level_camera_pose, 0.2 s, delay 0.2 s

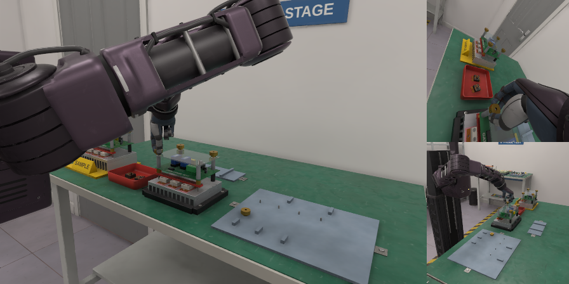R -143 199 709, 0 100 -1, -28 1 96, 13, tips 11 27 104, 20 52 105, 4 53 105, -8 33 49, -18 33 44. Base. Camera 324, 1 24 97, 100 -2 0
R464550427500600499472501596013t500500500i500500500m500500500r500500500l500500500 B500500500

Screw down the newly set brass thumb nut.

R464550428499600499557501582000t503516495i498492498m500491496r500501498l500500499
